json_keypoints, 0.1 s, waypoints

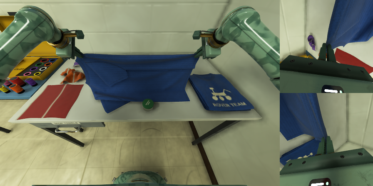R 659 -308 1061, 62 0 -78, 78 2 62, 4. L 654 318 1062, 62 1 -78, -78 -2 -62, 5. Base. Head 0 49. Camera 173 0 1301, 66 0 -75, 0 -100 0
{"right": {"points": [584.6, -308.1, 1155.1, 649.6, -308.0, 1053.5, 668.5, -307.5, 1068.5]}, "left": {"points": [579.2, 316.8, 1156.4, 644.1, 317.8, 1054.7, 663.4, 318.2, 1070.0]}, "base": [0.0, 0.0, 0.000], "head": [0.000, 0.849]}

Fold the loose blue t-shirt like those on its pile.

{"right": {"points": [601.5, -308.1, 1142.9, 665.4, -308.6, 1040.8, 682.9, -308.3, 1054.1]}, "left": {"points": [596.0, 317.5, 1144.4, 659.5, 318.5, 1041.9, 678.1, 318.8, 1056.2]}, "base": [-0.3, 0.0, 0.000], "head": [-0.017, 0.847]}
